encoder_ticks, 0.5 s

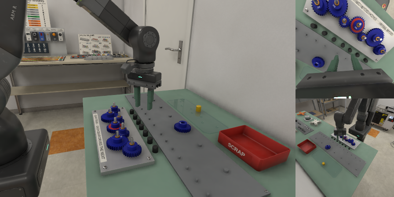R joints -9 31 95 0 53 -30, 507 8 74, 1 0 -100, -63 78 0, 39. Torso joints 391. Base. Camera 310 -550 323, 33 87 -35, 94 -34 3
1942,2402,3133,2048,2649,1711,39,391,0,0,2048

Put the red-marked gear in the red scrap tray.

1942,2301,3331,2047,2558,1555,39,390,0,0,2048
